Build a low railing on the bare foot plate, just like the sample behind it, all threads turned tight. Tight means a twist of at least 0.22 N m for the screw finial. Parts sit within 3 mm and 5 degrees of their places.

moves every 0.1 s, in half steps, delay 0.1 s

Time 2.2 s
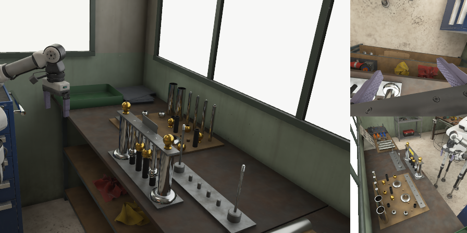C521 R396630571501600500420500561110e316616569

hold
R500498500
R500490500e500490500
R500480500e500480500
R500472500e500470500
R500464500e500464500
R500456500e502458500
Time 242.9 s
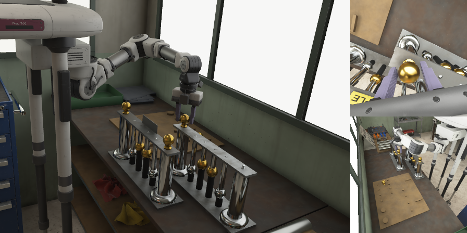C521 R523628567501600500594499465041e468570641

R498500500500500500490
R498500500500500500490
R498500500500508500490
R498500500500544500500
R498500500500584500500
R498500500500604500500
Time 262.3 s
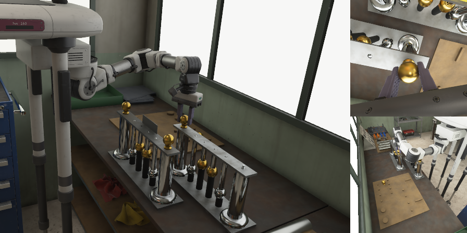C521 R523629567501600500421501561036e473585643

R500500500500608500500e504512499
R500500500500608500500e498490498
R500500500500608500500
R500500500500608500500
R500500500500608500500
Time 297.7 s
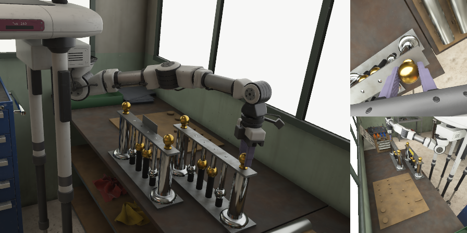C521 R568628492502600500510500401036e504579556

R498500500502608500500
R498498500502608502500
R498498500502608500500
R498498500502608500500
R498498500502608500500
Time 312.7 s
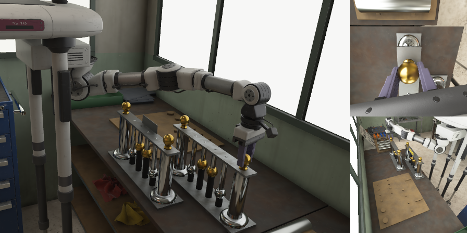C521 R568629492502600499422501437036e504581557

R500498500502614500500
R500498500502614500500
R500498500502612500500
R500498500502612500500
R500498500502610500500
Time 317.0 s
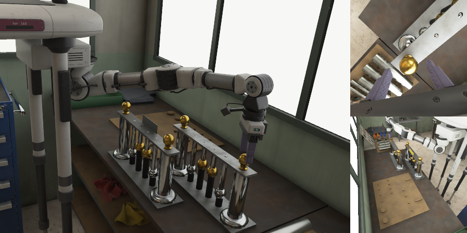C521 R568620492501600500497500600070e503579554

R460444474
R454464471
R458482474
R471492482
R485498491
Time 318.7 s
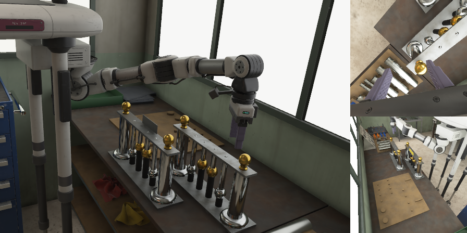C521 R556607485501600500497500600070e501572554

hold
hold
hold
hold
hold
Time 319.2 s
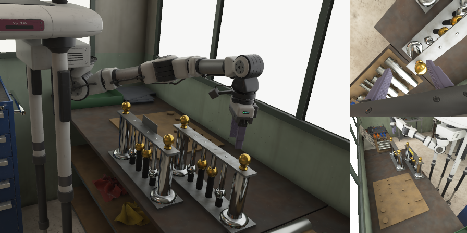C521 R556607485501600500497500600070e501572553

done
